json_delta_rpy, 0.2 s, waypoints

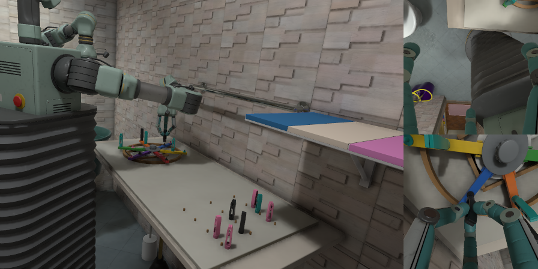R 515 -261 937, 0 1 -100, 1 100 1, 9, tips 0 -11 145, 11 6 146, -13 6 146. L 326 54 1166, 0 0 -100, 0 -100 0, 142, tips 0 82 147, 71 -41 147, -71 -41 147. Base. Camera -642 -867 1279, 91 33 -25, 36 -93 10

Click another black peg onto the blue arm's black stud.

{"right": {"position": {"x": -1.3, "y": -0.7, "z": -6.0}, "rotation": {"roll": 0.5, "pitch": 0.0, "yaw": 2.9}, "grip": 0.04, "thumb": {"thumb_x": 0.0, "thumb_y": 14.9, "thumb_z": -8.9}, "index": {"index_x": -25.0, "index_y": -10.0, "index_z": -17.0}, "middle": {"middle_x": 26.0, "middle_y": -10.0, "middle_z": -17.0}}, "left": {"position": {"x": -0.1, "y": -0.2, "z": 0.1}}, "base": {"forward": -0.1, "left": 0.0, "turn_left": 0.0}}
